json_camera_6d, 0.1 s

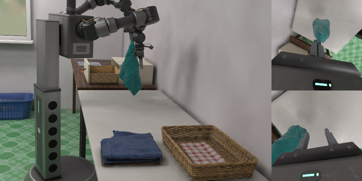R 40 -176 2252, 9 95 30, 5 29 -96, 54. L -26 -379 2397, 8 96 28, -88 20 -43, 2. Base. Camera 666, 6 -97 -24
{"right": {"position": [0.040, -0.176, 2.252], "rotation": [0.995, -0.101, 0.019, 0.048, 0.292, -0.955], "gripper": 0.054}, "left": {"position": [-0.026, -0.379, 2.397], "rotation": [0.464, 0.210, -0.861, -0.882, 0.195, -0.428], "gripper": 0.002}, "base": [0.000, 0.000, 0.000]}

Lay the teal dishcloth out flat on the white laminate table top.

{"right": {"position": [0.041, -0.172, 2.250], "rotation": [0.990, -0.129, 0.053, 0.091, 0.309, -0.947], "gripper": 0.050}, "left": {"position": [-0.024, -0.380, 2.396], "rotation": [0.547, 0.196, -0.814, -0.834, 0.214, -0.509], "gripper": 0.003}, "base": [0.000, 0.000, 0.000]}
